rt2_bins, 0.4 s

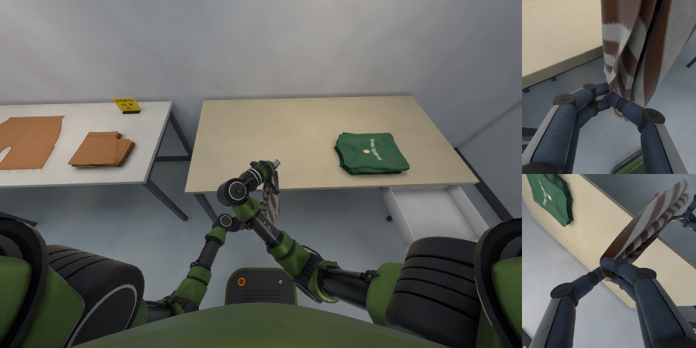R 490 -40 1131, 57 -33 -75, -42 67 -61, 0, tips 0 -8 143, 12 -2 144, -12 3 146. L 464 25 808, 73 -35 -59, -50 -86 -12, 0, tips 0 3 141, 12 -7 145, -12 -3 143. Base. Head 0 57. Camera 102 1 1714, 54 0 -84, 0 -100 0

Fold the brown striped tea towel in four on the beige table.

0 128 125 125 123 126 139 255 128 128 128 128 128 128 128 128 128 129 150 135 143 124 122 255 128 128 128 128 128 128 128 128 128 128 128 128 128 128
